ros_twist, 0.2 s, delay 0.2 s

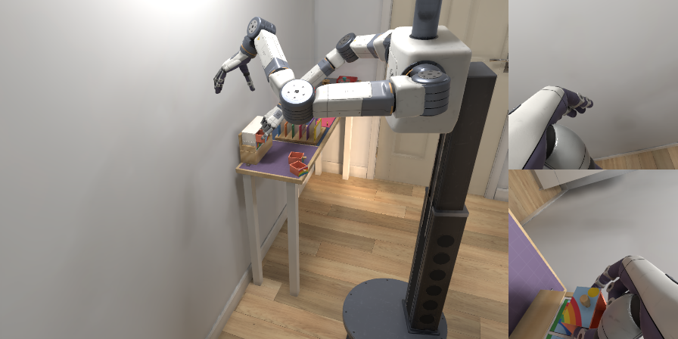R 599 -413 153, 57 -16 -81, 29 96 1, 33, tips 15 14 124, 15 78 125, 6 45 63, -11 42 56, -22 42 51. L 642 -46 523, 0 0 -100, -100 0 0, 96, tips 15 12 123, 21 -106 124, 4 -106 125, -13 -107 122, -28 -104 102. Camera 353 1278 1020, 16 -84 -53, -99 -14 -7

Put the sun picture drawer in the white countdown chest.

right_twist: {linear: {x: 0.027, y: -0.007, z: 0.001}, angular: {x: 0.00, y: 0.00, z: 0.00}}
right_gripper: {position: 0.017}
right_thumb: {thumb_x: 0.000, thumb_y: 0.000, thumb_z: 0.000}
right_index: {index_x: 0.000, index_y: 0.000, index_z: 0.000}
right_middle: {middle_x: 0.000, middle_y: 0.000, middle_z: 0.000}
right_ring: {ring_x: 0.000, ring_y: 0.000, ring_z: 0.000}
right_little: {little_x: 0.000, little_y: 0.000, little_z: 0.000}
left_twist: {linear: {x: 0.000, y: 0.000, z: 0.000}, angular: {x: 0.00, y: 0.00, z: 0.00}}
left_gripper: {position: 0.096}
left_thumb: {thumb_x: 0.000, thumb_y: 0.000, thumb_z: 0.000}
left_index: {index_x: 0.000, index_y: 0.000, index_z: 0.000}
left_middle: {middle_x: 0.000, middle_y: 0.000, middle_z: 0.000}
left_ring: {ring_x: 0.000, ring_y: 0.000, ring_z: 0.000}
left_little: {little_x: 0.000, little_y: 0.000, little_z: 0.000}
